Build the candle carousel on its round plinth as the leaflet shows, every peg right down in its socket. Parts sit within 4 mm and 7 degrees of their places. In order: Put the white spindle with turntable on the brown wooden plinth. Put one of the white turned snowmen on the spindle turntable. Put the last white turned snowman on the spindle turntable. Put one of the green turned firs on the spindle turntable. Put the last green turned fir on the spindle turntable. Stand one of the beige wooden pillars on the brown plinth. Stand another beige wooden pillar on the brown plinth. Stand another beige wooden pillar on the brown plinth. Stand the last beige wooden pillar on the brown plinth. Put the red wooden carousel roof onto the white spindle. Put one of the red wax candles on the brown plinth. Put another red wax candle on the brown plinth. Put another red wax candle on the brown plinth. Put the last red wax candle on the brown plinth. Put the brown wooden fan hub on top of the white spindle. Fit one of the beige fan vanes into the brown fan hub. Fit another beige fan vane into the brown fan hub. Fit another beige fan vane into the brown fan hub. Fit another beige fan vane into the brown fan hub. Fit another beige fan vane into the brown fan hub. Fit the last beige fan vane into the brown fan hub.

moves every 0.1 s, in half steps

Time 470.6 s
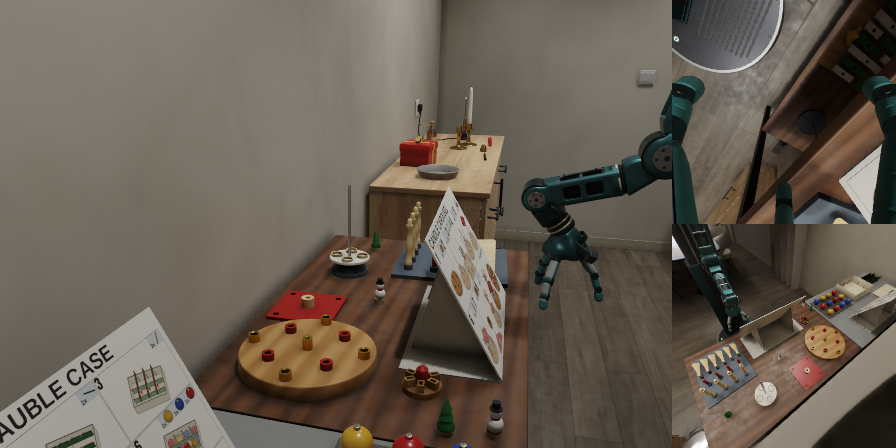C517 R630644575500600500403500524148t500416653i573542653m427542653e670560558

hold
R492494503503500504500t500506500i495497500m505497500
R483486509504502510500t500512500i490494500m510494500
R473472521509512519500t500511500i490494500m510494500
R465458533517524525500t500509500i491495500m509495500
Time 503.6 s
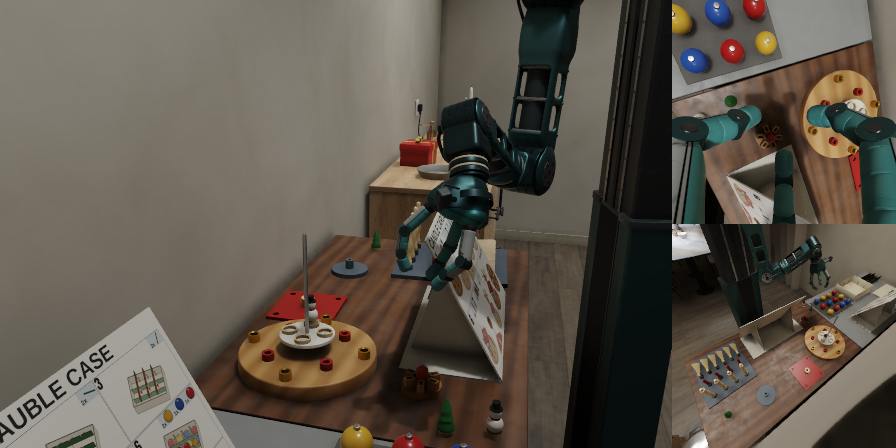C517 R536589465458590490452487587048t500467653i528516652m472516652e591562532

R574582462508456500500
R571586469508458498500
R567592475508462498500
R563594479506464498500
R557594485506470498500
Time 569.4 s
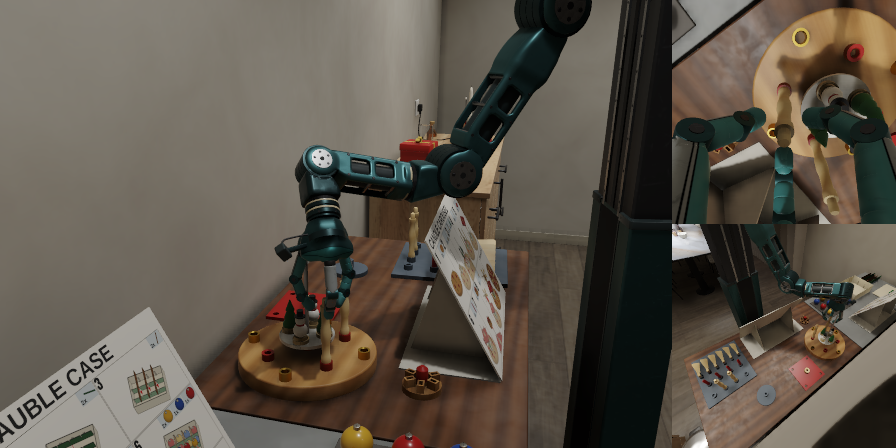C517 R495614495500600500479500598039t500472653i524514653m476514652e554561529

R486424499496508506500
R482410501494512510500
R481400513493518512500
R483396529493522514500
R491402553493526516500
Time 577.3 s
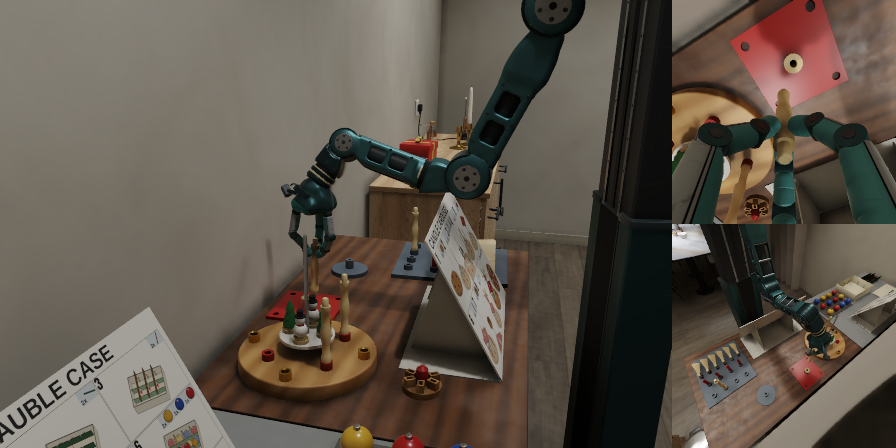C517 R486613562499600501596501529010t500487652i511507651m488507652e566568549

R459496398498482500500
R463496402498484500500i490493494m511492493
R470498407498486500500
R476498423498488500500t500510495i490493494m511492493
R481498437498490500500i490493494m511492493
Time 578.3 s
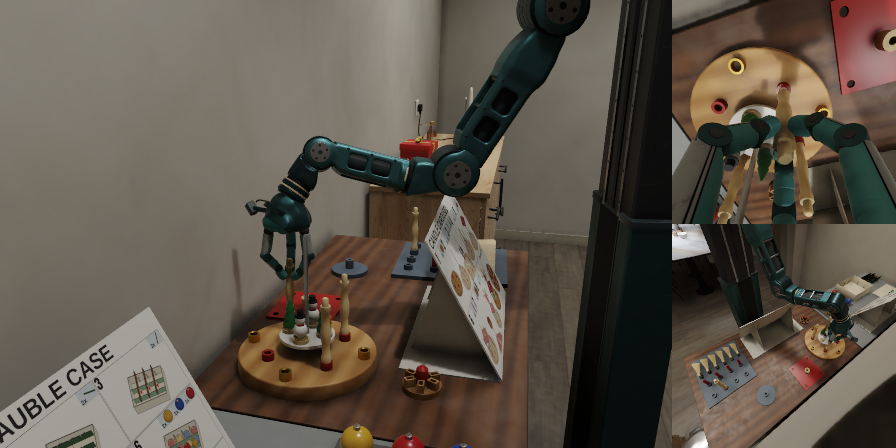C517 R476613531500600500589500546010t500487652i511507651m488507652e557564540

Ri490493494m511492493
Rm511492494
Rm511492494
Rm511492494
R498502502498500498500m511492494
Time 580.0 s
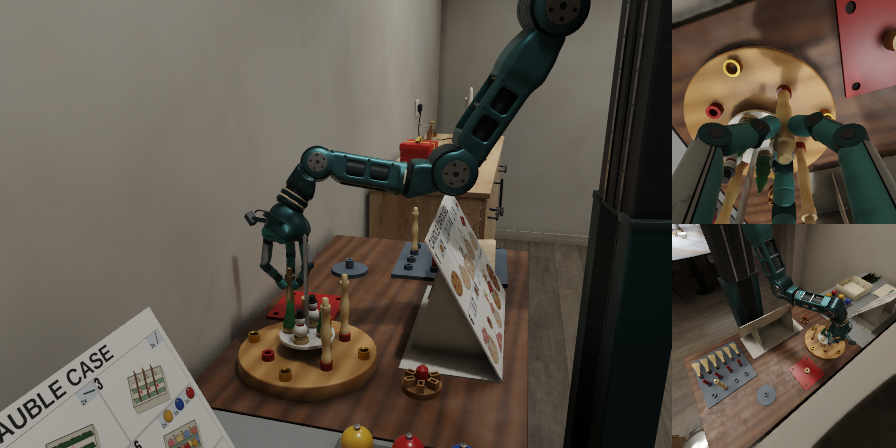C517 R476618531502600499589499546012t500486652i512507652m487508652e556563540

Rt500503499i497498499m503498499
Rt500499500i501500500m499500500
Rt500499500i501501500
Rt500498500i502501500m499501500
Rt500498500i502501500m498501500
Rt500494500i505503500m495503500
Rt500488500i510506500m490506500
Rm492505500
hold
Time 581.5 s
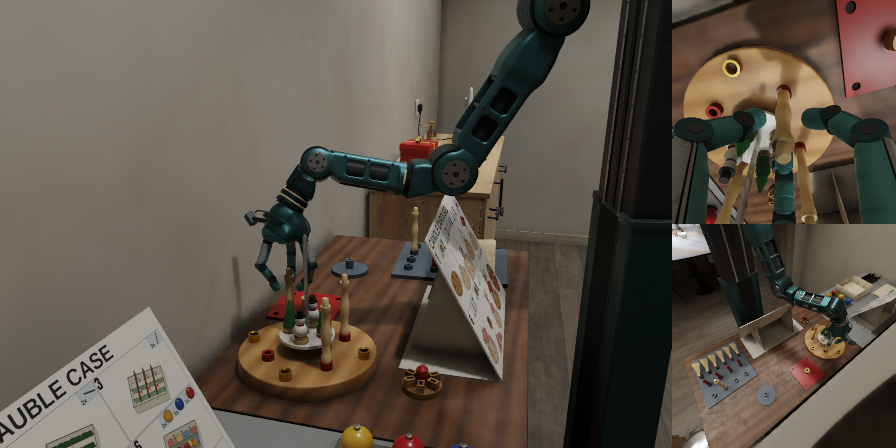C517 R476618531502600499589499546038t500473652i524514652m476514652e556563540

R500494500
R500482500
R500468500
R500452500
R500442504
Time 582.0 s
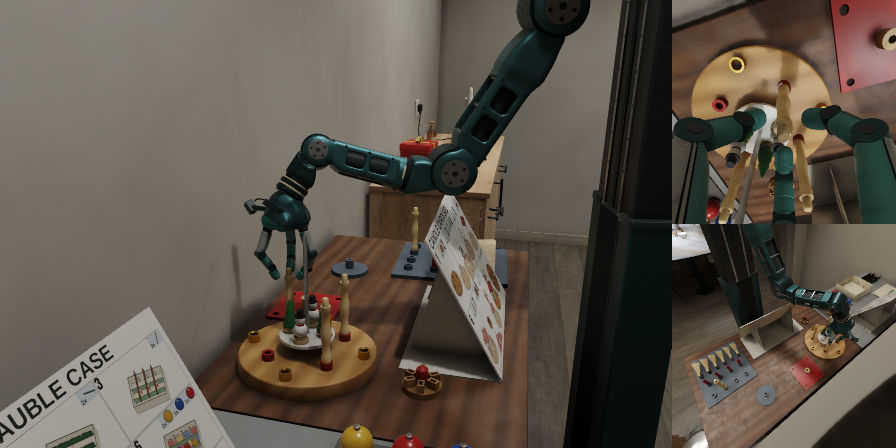C517 R476610531501600499589499546038t500473652i524514652m476514652e556563540

R505432522500504498500
R510430546502508498500
R518444573502512496500
R525466595502514494500
R529484609502516494500
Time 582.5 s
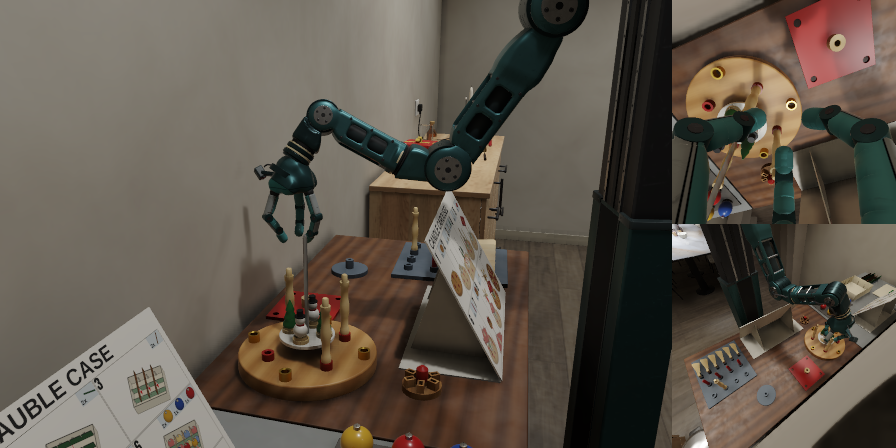C517 R480597548504600500593496537038t500473652i524514652m476514652e555562545

R531496613502516494500
R533504611500516494500
R535510608500516494500
R539512606500516496500
R543512606502516496500
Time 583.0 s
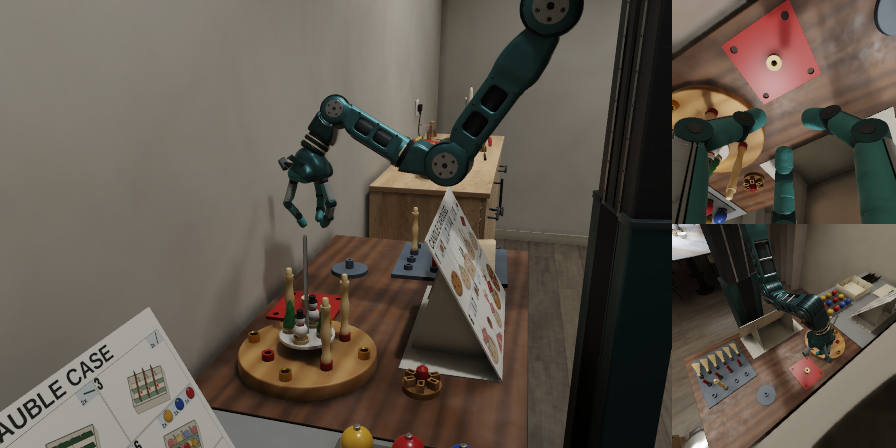C517 R488598574508600499597493525038t500473652i524514652m476514652e558562556

R547514604502516498500
R549514602500516498500
R553514600500514498500
R555514601500514498500
R559514597500516500500
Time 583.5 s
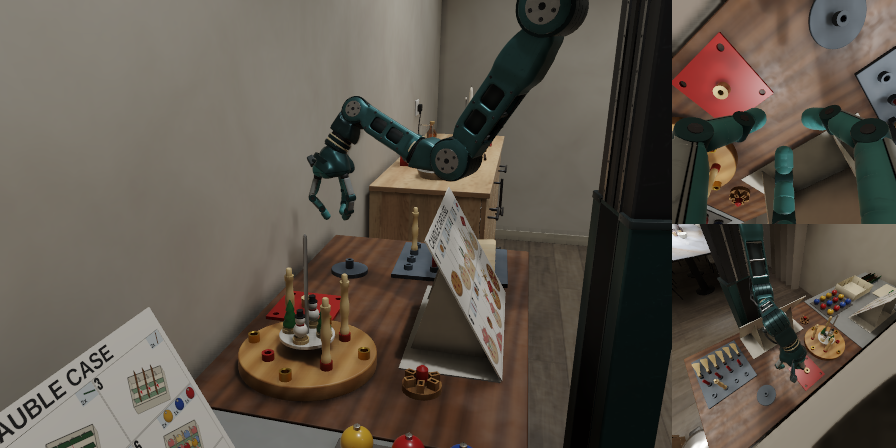C517 R501602600509600497599491512038t500473652i524514652m476514652e564562566

R563514595500516500500
R567514593500516502500
R569512593502516502500
R570510589502514502500
R574510587502514502500
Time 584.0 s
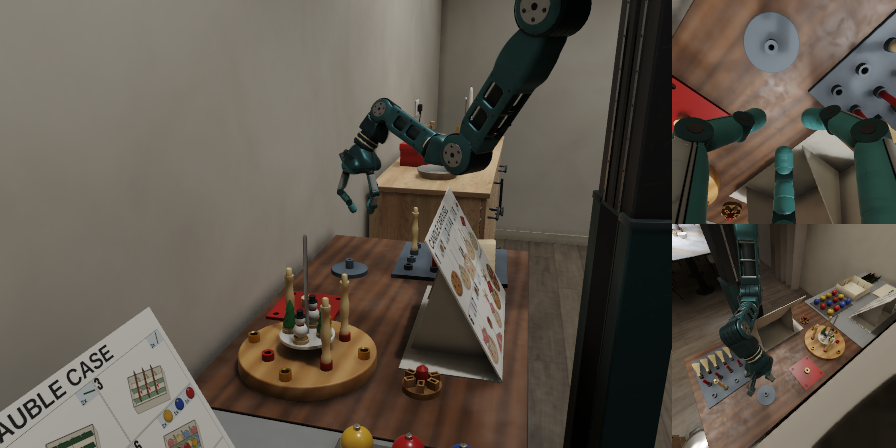C517 R520605627507600496600493497038t500473652i524514652m476514652e571562576

R578508584502514502500
R580508582502516504500
R582506580502516504500
R584506578504514504500
R582504572504514504500
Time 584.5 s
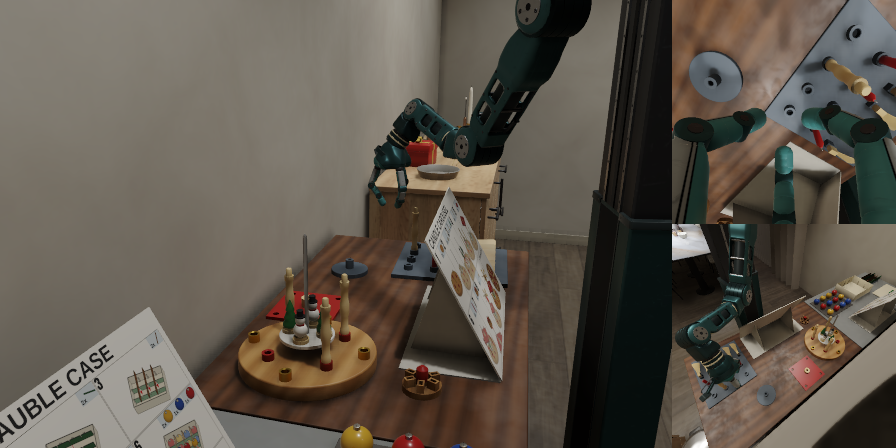C517 R538607646503600497599496484038t500473652i524514652m476514652e579559585

R579506564504512504500
R569506553504510502500
R554508541504508502500
R535510526502506502500
R521508517502504500500
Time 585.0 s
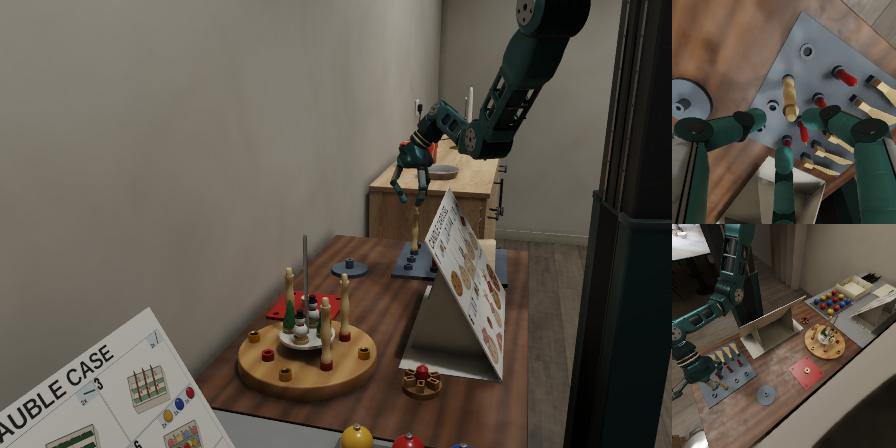C517 R555609659500600499597500475038t500473652i524514652m476514652e586557591

R510506510
R506504504
hold
hold
hold
R500516498t500505500i496498500m504497500
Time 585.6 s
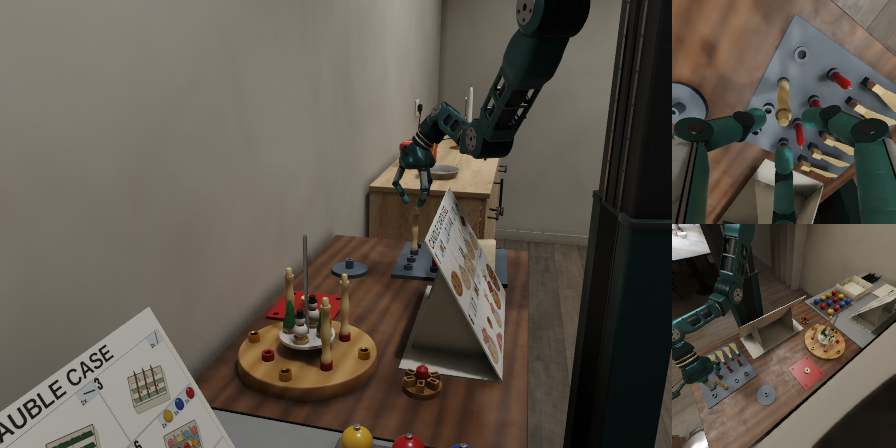C517 R556610660500600500597499475038t500473652i524514652m476514652e587556592

R498534498t500510500i491495500m509495500
R498550498t500511500i490494500m510494500
R500554500502502502500t500511500i490494500m510494500
R500546500t500501500i498499499m503498499
R502532498t500504498i494496496m507496496
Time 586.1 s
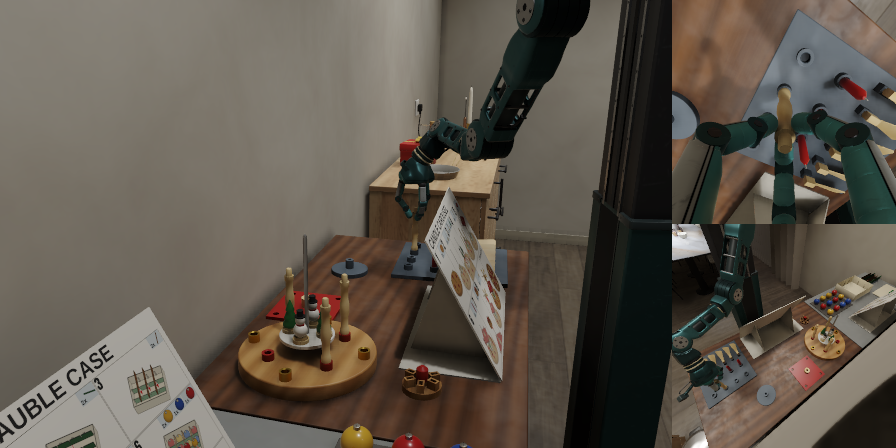C517 R556621660500600500597500474015t500485653i514508653m486508653e587557591

R500516500t500507495i489494493m511494493
Rt500512495i486492493m513492493
Rt500510496i488493494
hold
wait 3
R500500498
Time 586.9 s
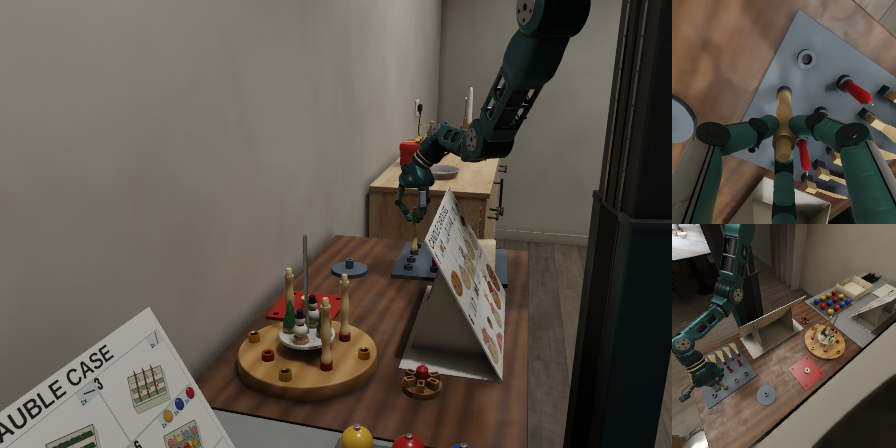C517 R556623660500600500597501474010t500486651i512507651m489506651e587556591

R500488498
R498470500
R490446498502498500500
R476432495502494500500
R453426484506490500500
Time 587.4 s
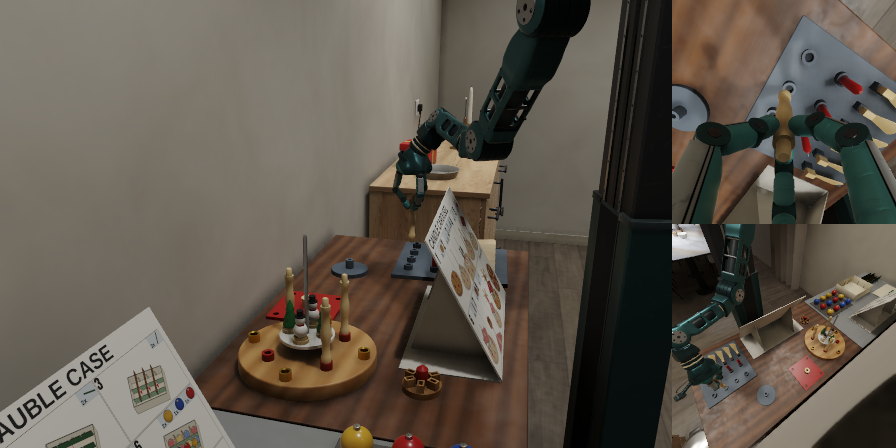C517 R553614659500600501597501476010t500486652i512507651m489506651e586557590

R431424475508486500500
R416432464508484500500
R410440458508482502500
R410450450508482502500
R411454444506482502500
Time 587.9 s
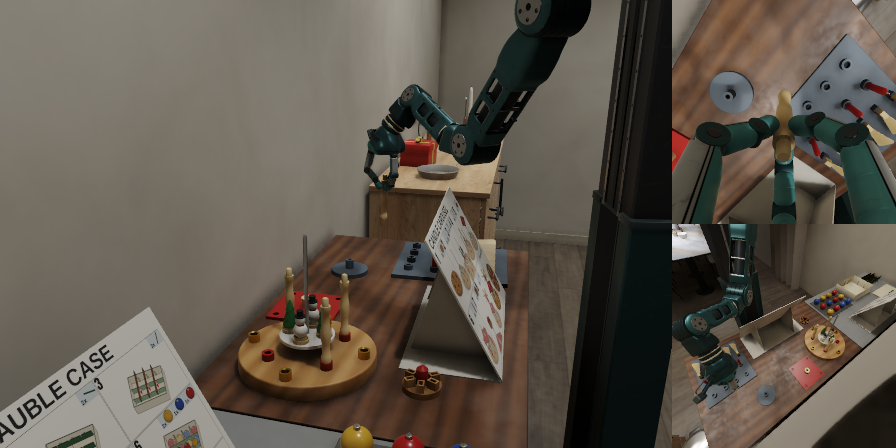C517 R533597650498600509599503490010t500486652i512507651m489506651e578558585

R413458438506482504500
R415464432504482504500
R418468426504482504500
R420470424504482502500
R424474420502482502500
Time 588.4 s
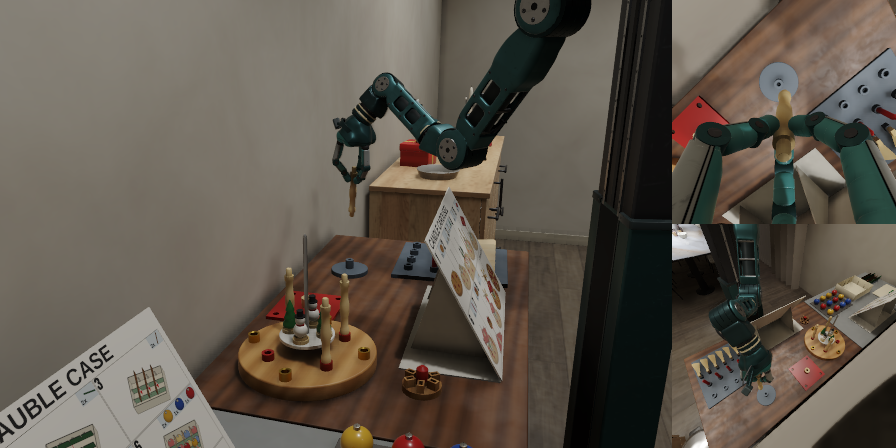C517 R509587630494599514600505508010t500486652i512507651m489506651e569559578

R426478415502482504500
R432480411502482504500
R435482407500482502500
R442484409500482502500
R448488412500484502500
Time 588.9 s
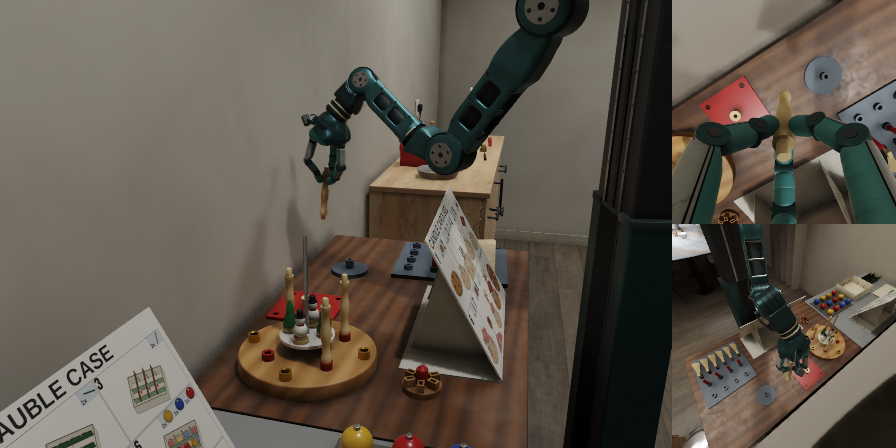C517 R492582607490598514597507524010t500486652i512507651m489506651e561560570

R460492426498488502500
R469494437498490500500
R478496455498492500500
R485496471498494500500
R493498486
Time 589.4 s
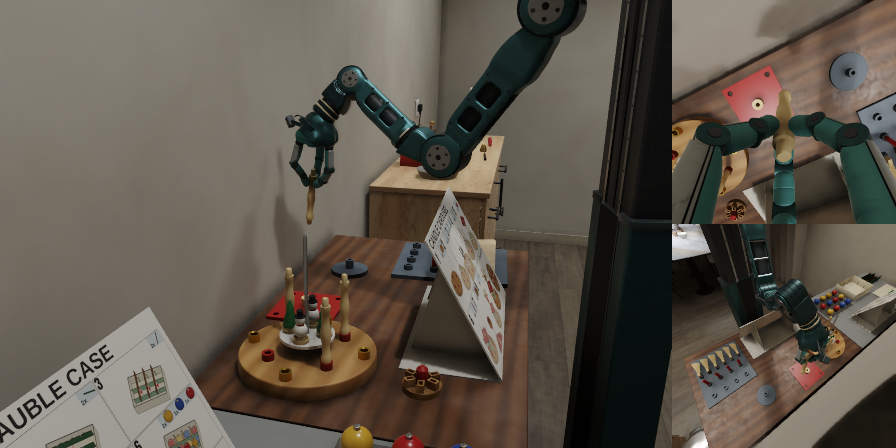C517 R486581594489599512595507531010t500486652i512507651m489506651e558560564

hold
hold
hold
R493498484500498500500
R486498467500494500500
R477498441500490500500
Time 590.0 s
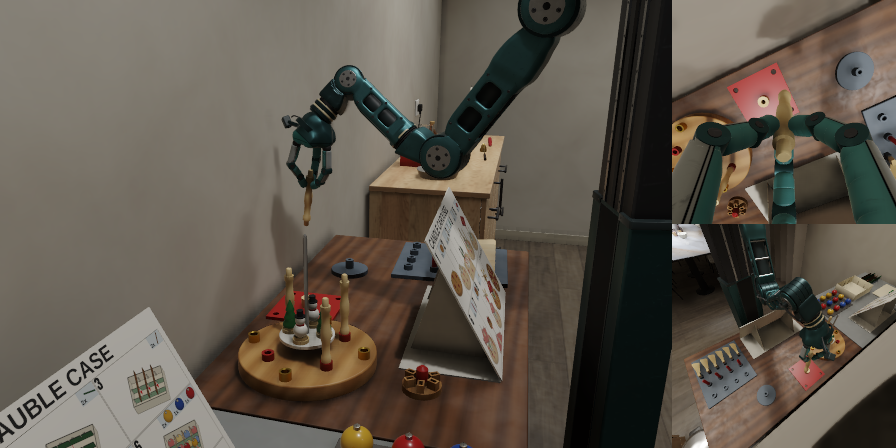C517 R484581590488599512594507533010t500486652i512507651m489506651e557560563

R470498423498488500500
R465498404496486498500
R465500394496486498500
R469502387496484498500
R473506387496484498500
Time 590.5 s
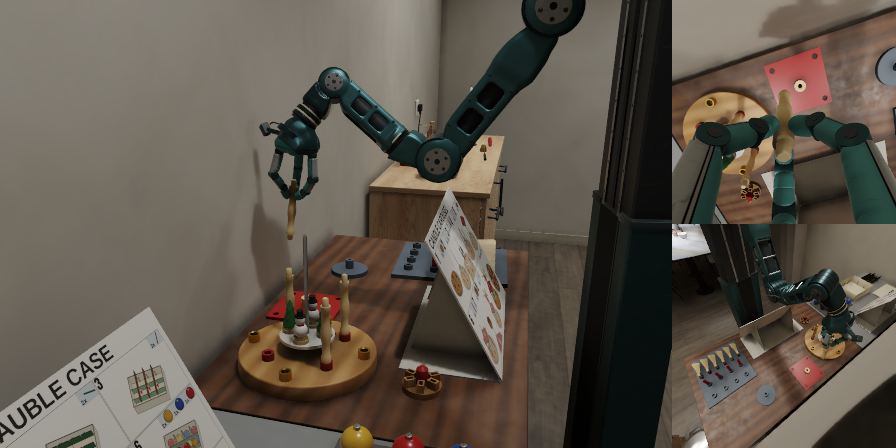C517 R476581563489599508589507545010t500486652i512507651m489506651e553560554

R475508387496484496500
R477512387496484494500
R479516387496486494500
R483522387496486494500
R485528389496486494500
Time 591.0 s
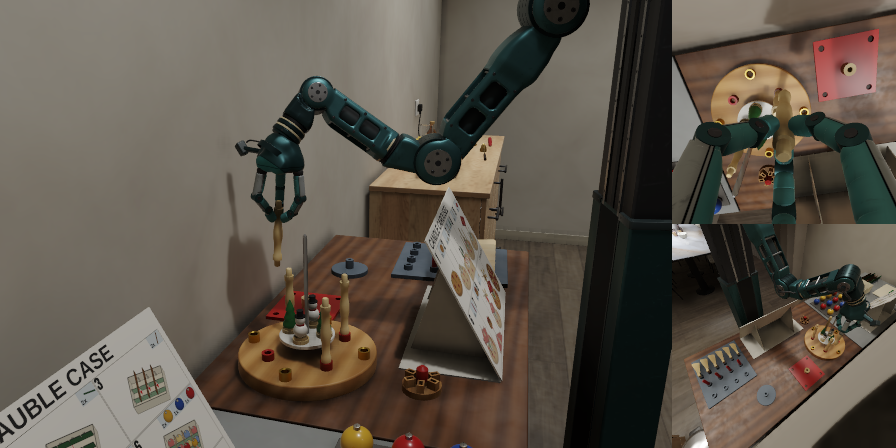C517 R471585534493600503583504556010t500486652i512507651m489506651e549558542

R487534391496486494500
R487544395496486494500
R487554400496486494500
R488566414498488494500
R489576432498490496500
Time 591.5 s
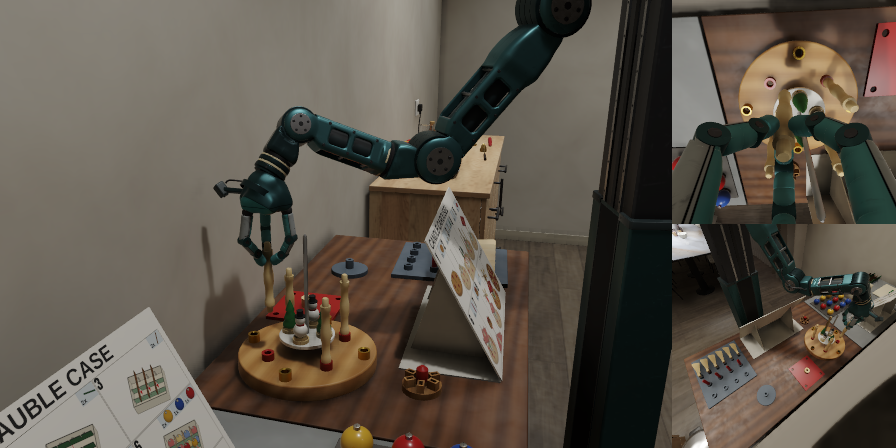C517 R468599508500600501576500565010t500486652i512507651m489506651e545555532

R492574456498494498500
R495564476498496500500
R500548490
R500532498
R500516500
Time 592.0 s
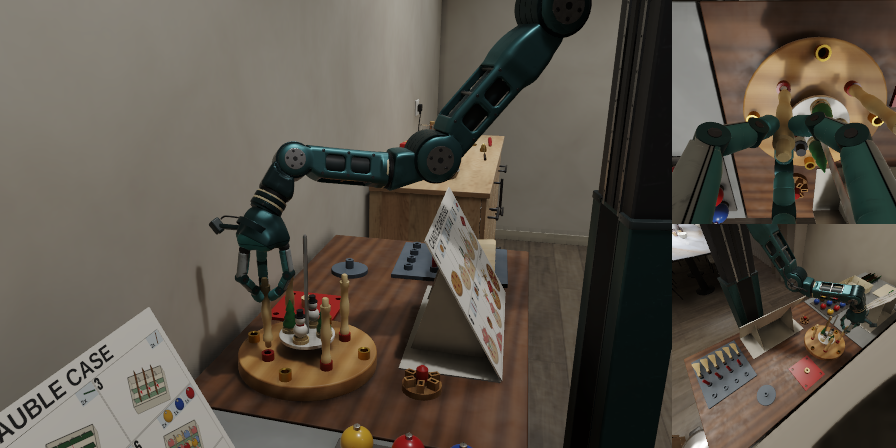C517 R467612503500600500574500567010t500486652i512507651m489506651e545554529

R500508500
R500504500
hold
hold
R500500500
R500502500
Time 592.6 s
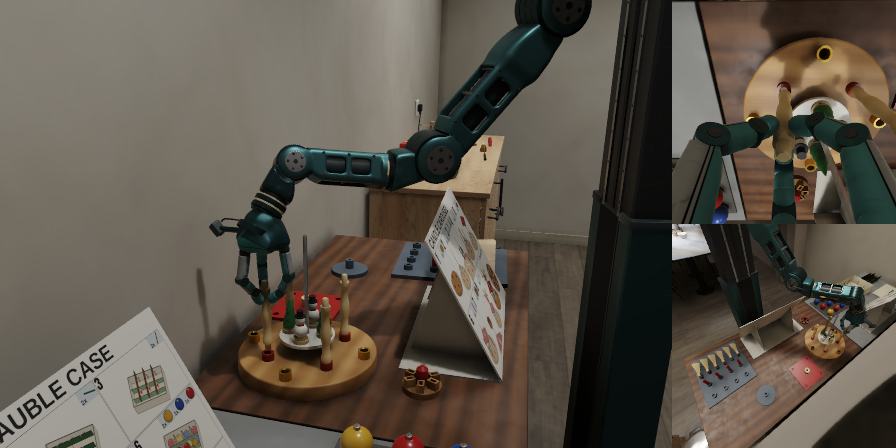C517 R467613503500600500574500567010t500486652i512507651m489506651e545554529

R500508500
R500512500
R500514500
R498516500498500500500
R500516500
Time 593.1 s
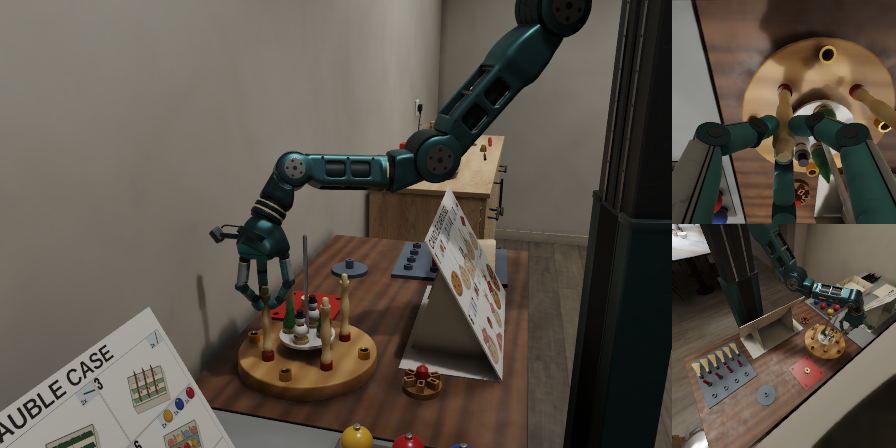C517 R467616503500600500574500567010t500486652i512507651m489506651e544554529

R500514500
R500508500
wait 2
Rt500508497i491495496m509496496
Rt500503499i497498499m503499499
Rt500499500i501500500m499500500
Rt500499500
Rt500498499i501501499m499501499
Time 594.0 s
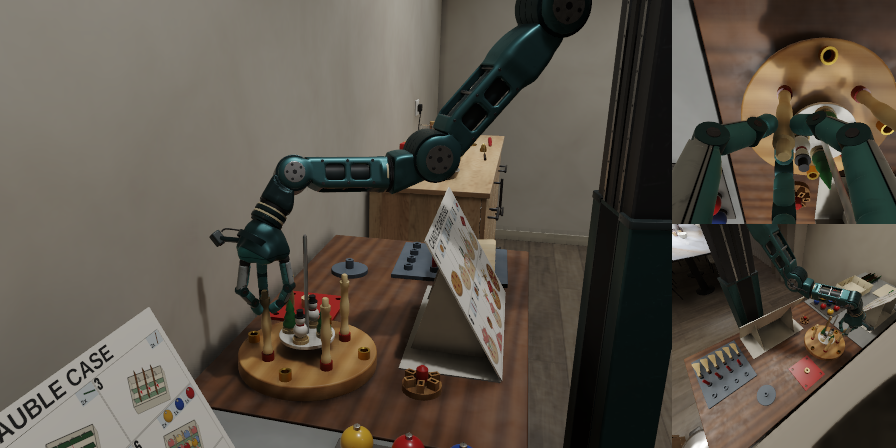C517 R467618503500600499574501567013t500485652i513508651m488507652e544554529

Rt500498500i502501500m498501500
Rt500494500i506503500m494503500
Rt500488501i511506501m489506501
Rt500486500i512507501m487508501
Rt500490500
Rt500495500i505503501
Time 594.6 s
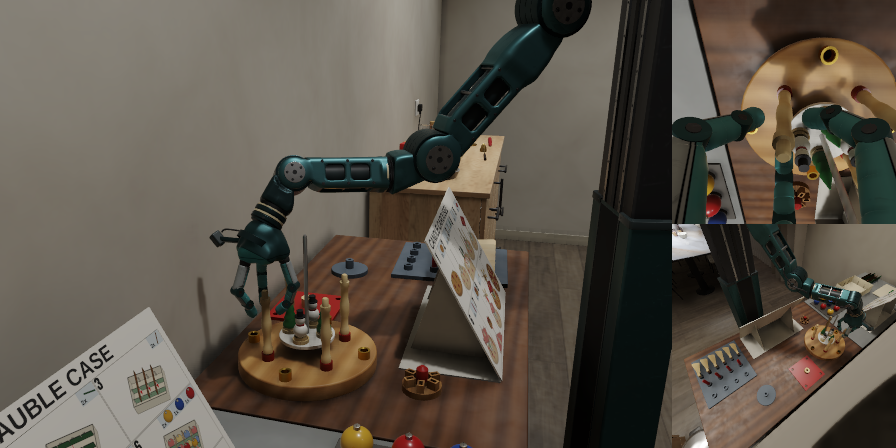C517 R467618503500600499574501567043t500470652i525515652m475515652e544554529

R500500500
hold
hold
hold
R500498500
R500494500
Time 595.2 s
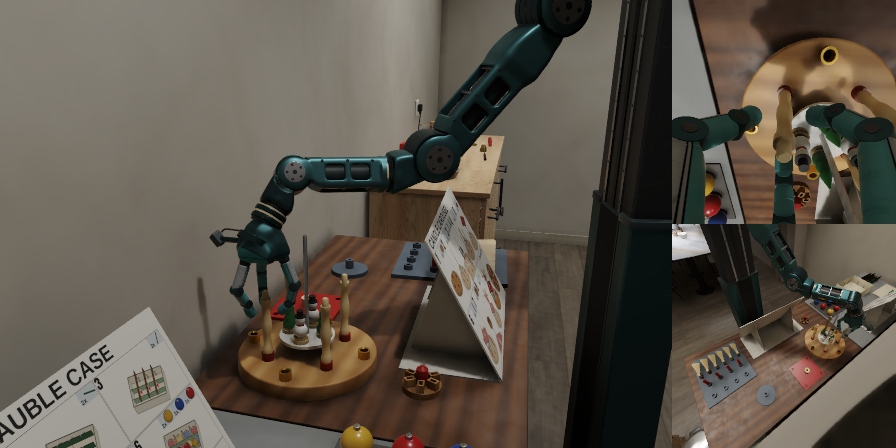C517 R467618503500600499574501567047t500468652i527516653m472516652e544554529

R500482500
R500468500
R500454500
R500442504500502500500
R495428516500504506500
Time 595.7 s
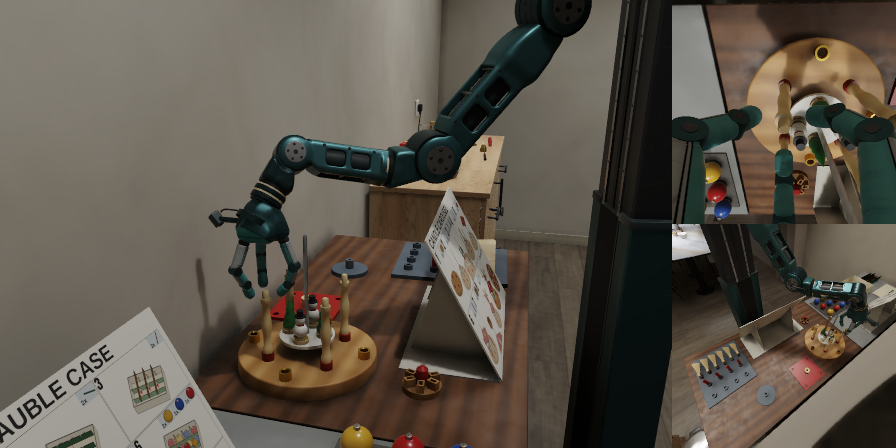C517 R467607504499600499574501567047t500468652i527516653m472516652e545554529

R490420533499504514500
R493418554499506520500
R497420572499508524500
R508434588501510522500
R519450597503508518500
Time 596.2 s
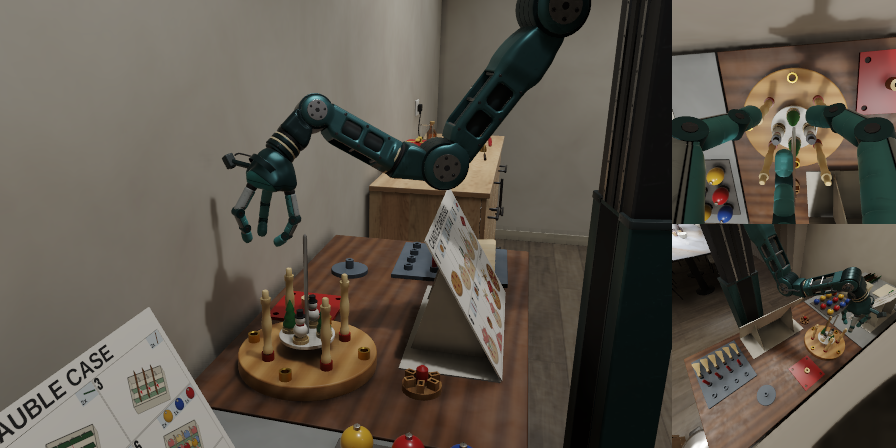C517 R466587521480598499577516562047t500468652i527516653m472516652e550559536

R527472605507506512500
R531488607508506508500
R533510605508504502500
R535526602508502494500
R535544598507498488500
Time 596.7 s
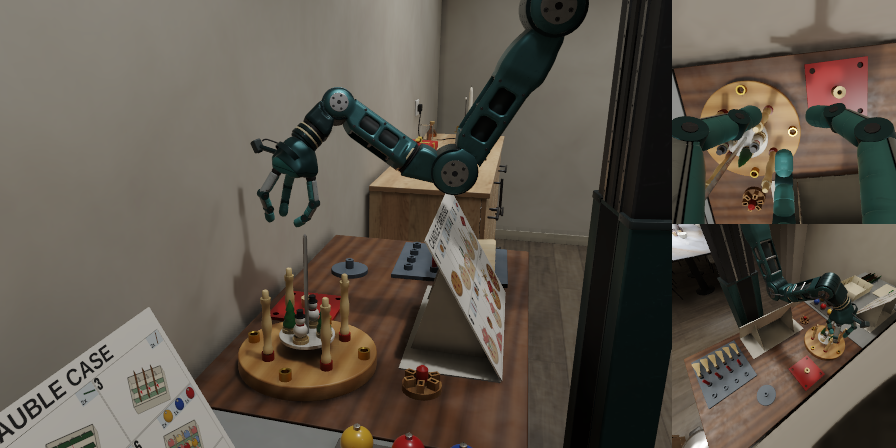C517 R473587545477597505578515560047t500468652i527516653m472516652e558564545

R532554593507496486500
R528568585503494482500
R524578579501492480500
R521586569497492480500
R517592559495490482500
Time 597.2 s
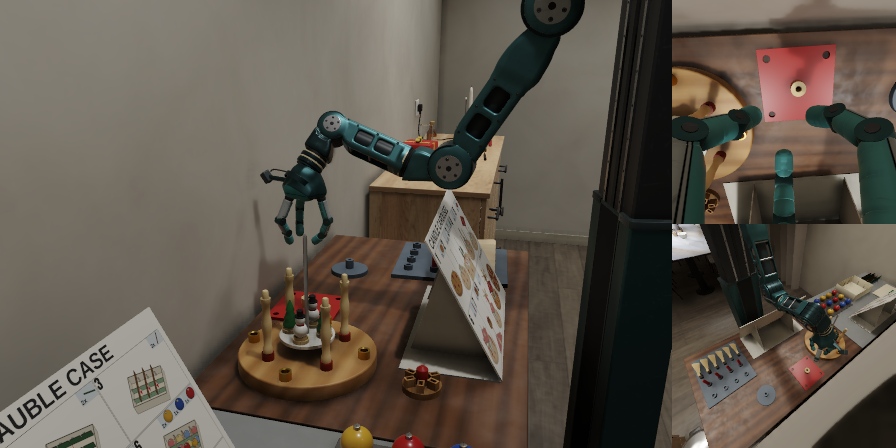C517 R480605567492599506576502565047t500468652i527516653m472516652e559564554

R512596547493490486500
R508594536492492490500
R505582522494496494500
R502566510496498498500
R502548504
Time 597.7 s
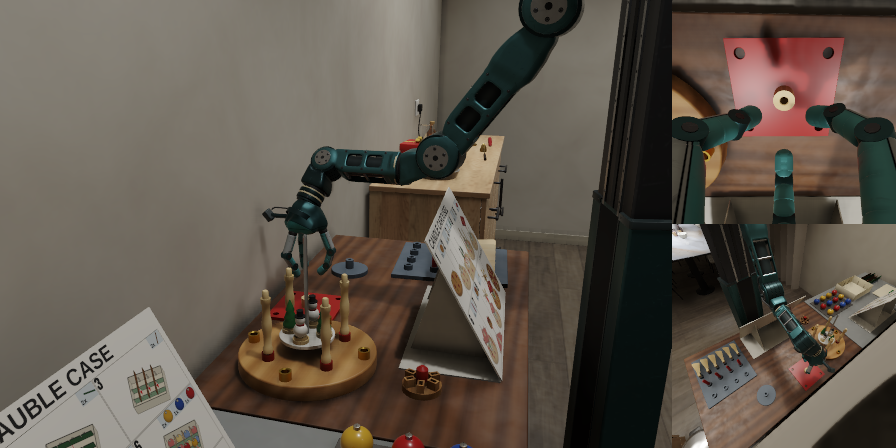C517 R483629575500600500572500569047t500468652i527516653m472516652e555559560

R500532502
R500518500
hold
hold
hold
R500504500
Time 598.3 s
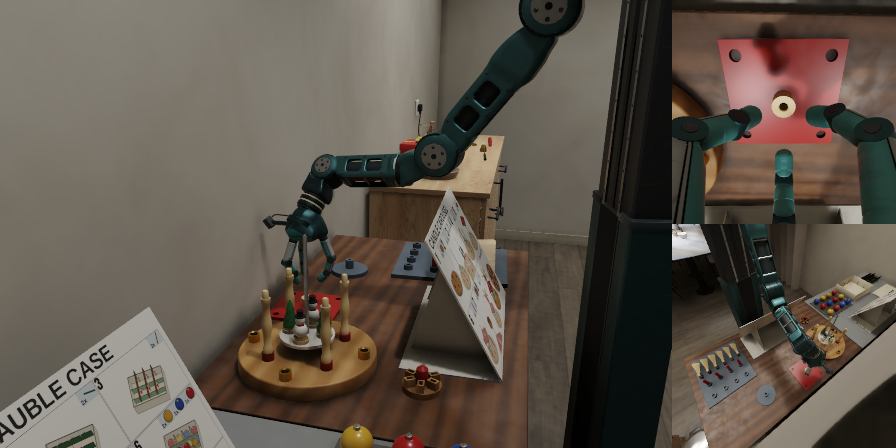C517 R483632575500600500572500569047t500468652i527516653m472516652e554559561

R500518500e498516500
R500532500e498534500
R500542500e500544500
R500536500e500540500
R500522500e500526500
